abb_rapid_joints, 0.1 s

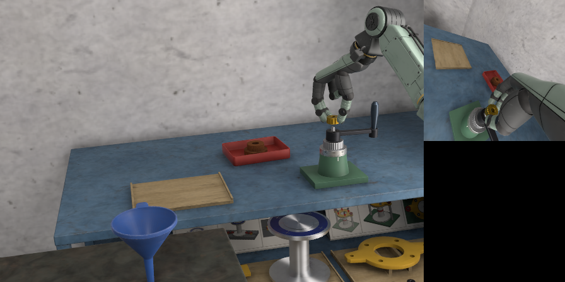R joints -12 3 122 16 -92 -22, 513 171 168, 0 0 -100, 77 64 0, 22, tips 20 33 148, 31 74 150, 7 74 150, -13 52 67. Torso joints 780. Camera -846 583 584, 95 -7 -32, -10 -99 -6
MoveAbsJ [-12.4,3.1,122.5,16.1,-91.8,-21.8], vmax, fine, tool0;
g_MoveTo 21.6;
Set_thumb [19.6,33.4,148.3];
Set_index [31.1,74.2,149.9];
Set_middle [7.3,74.0,149.5];
Set_ring [-13.4,51.7,67.0];
Set_torso [780.0];

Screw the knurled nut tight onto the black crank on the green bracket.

MoveAbsJ [-12.4,2.9,122.2,16.1,-91.3,-21.9], vmax, fine, tool0;
g_MoveTo 7.1;
Set_thumb [22.3,58.8,140.2];
Set_index [28.8,61.1,145.6];
Set_middle [7.4,62.9,145.0];
Set_ring [-13.4,51.2,67.7];
